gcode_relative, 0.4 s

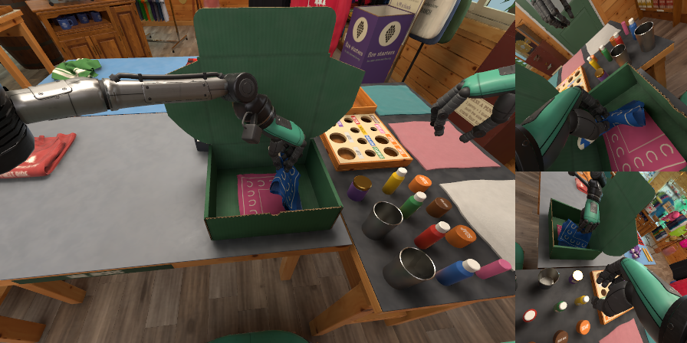R 428 -419 250, 0 0 -100, 62 78 0, 26, tips 15 26 124, 21 68 125, 4 68 125, -12 68 122, -27 70 109. L 490 -115 122, 0 0 -100, 0 100 0, 1, tips 15 -34 125, 24 -49 125, 5 -50 125, -13 -48 122, -27 -49 109. Base. Head -6 41. Camera 133 -8 503, 67 -7 -74, -10 -100 1

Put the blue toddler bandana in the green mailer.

T1 G91 G1 X0.0 Y0.0 Z0.0 A0.0 B0.0 C0.0 S26.8
T2 G91 G1 X0.1 Y34.5 Z-32.5 A0.0 B0.0 C0.0 S0.0
